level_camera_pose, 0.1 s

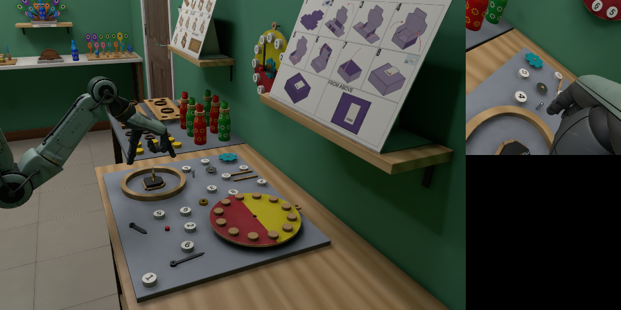R -246 494 1060, 0 100 0, 91 0 41, 81, tips 20 -12 148, 20 125 149, 8 52 97, -13 49 79. Base. Camera 610, 1 42 91, 100 -2 0
R439624515500600500591500541081t500500500i500500500m500500500r500500500 B500500500

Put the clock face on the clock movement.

R439624515500600500591500541082i500501500m500500494
